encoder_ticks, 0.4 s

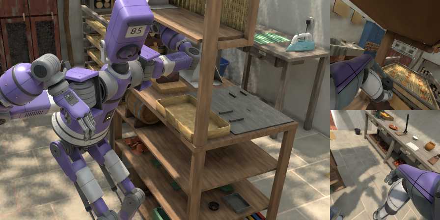R joints 126 116 -47 128 -58 98 -157, 239 -367 258, -18 18 -97, 98 5 -17, 80, tips 15 -1 124, 21 95 125, 4 94 125, -12 95 122. L joints 107 70 82 97 -72 -36 48, -279 706 298, -44 77 -46, 90 39 -21, 21, tips 15 -22 124, 15 -73 125, 6 -44 74, -10 -40 66. Torso joints 363. Base. Camera 1037 -1126 864, -48 76 -44, 83 55 5
3481,3369,1515,3503,1387,3167,266,80,15,-1,124,21,95,125,4,94,125,-12,95,122,3270,2846,2985,3149,1227,1638,2596,21,15,-22,124,15,-73,125,6,-44,74,-10,-40,66,363,0,0,2048

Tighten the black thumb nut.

3481,3370,1515,3503,1388,3167,266,80,15,-1,125,21,95,126,4,94,125,-12,95,122,3270,2864,2994,3185,1406,1591,2408,6,16,-36,121,17,-59,122,6,-44,72,-10,-40,64,363,0,0,2048
